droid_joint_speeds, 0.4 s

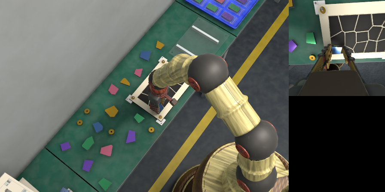R joints 27 20 37 100 0 24 -13, 468 -225 39, -1 0 -100, -25 -97 0, 39. Torso joints 252. Base. Camera 261 308 1520, 18 -34 -92, -92 -40 -3

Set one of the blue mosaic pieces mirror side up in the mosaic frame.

[0.00, 0.00, 0.00, -0.01, 0.00, 0.00, 0.00, 0.61, 0.000, 0.000, 0.000, 0.000]
